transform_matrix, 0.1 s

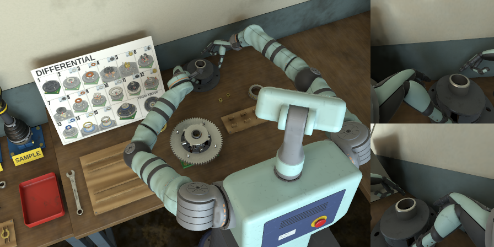R 718 -85 56, -22 61 -76, 94 33 -1, 61, tips 12 -11 103, 13 89 104, 5 36 62. L 679 27 55, 21 -61 -77, -94 -33 1, 61, tips 13 11 103, 13 -89 103, 6 -36 62. Base. Camera -173 365 1180, 49 -18 -85, -37 -93 -1
right matrix: -0.248 0.944 -0.218 0.718 0.721 0.330 0.609 -0.085 0.647 -0.006 -0.762 0.056; gripper: 0.061; thumb: 0.012 -0.011 0.103; index: 0.013 0.089 0.104; middle: 0.005 0.036 0.062
left matrix: 0.257 -0.944 0.209 0.679 -0.722 -0.331 -0.608 0.027 0.642 0.005 -0.766 0.055; gripper: 0.061; thumb: 0.013 0.011 0.103; index: 0.013 -0.089 0.103; middle: 0.006 -0.036 0.062
base: 0.000 0.000 0.000

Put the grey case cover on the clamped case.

right matrix: -0.255 0.944 -0.210 0.714 0.723 0.330 0.607 -0.079 0.642 0.003 -0.767 0.043; middle: 0.005 0.037 0.062
left matrix: 0.255 -0.944 0.211 0.681 -0.720 -0.331 -0.610 0.017 0.646 0.004 -0.764 0.043
